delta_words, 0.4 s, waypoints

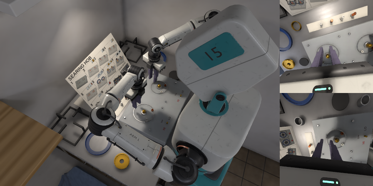R 72 924 772, 0 100 0, 72 0 -69, 27. L -25 925 589, 0 100 0, 59 0 81, 27. Base. Camera 1032, -1 81 58, 100 1 0

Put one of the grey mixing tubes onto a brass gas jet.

R left 30 down 1 away 72 tipaway 0 open 27 L left 65 up 7 near 44 B500500500
